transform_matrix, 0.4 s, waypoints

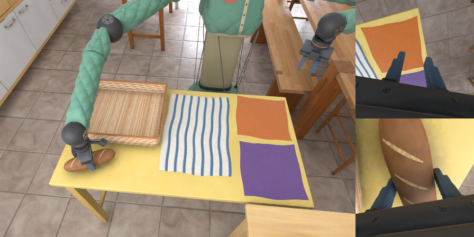R 983 -602 31, 0 0 -100, 89 45 0, 68. L 560 294 272, 0 -1 -100, 43 90 0, 37. Base. Camera 1398 -184 943, -60 -6 -80, -11 99 1
right matrix: -0.452 0.892 0.001 0.983 0.892 0.452 -0.002 -0.602 -0.002 0.000 -1.000 0.031; gripper: 0.068
left matrix: -0.903 0.429 0.003 0.560 0.429 0.903 -0.006 0.294 -0.005 -0.005 -1.000 0.272; gripper: 0.037
base: 0.000 0.000 0.000

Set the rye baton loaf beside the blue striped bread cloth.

right matrix: -0.436 0.900 -0.001 0.973 0.900 0.436 -0.001 -0.587 -0.001 -0.001 -1.000 0.120; gripper: 0.059
left matrix: -0.786 0.619 0.004 0.553 0.619 0.786 -0.009 0.230 -0.009 -0.004 -1.000 0.240
base: 0.000 0.000 0.001
